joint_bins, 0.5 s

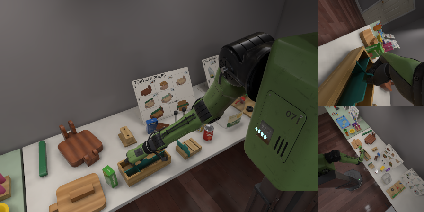R joints -13 33 53 5 1, 327 -524 805, 16 -50 -85, 98 18 7, 0, tips 14 39 125, 24 53 127, 6 55 125, -10 41 61. Torso joints 920. Base. Camera 399 194 1668, -24 -77 -59, -95 32 -3

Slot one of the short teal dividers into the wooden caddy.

127 128 129 128 128 40 127 118 128 127 138 127 128 136 128 128 128 129 128 128 128 128
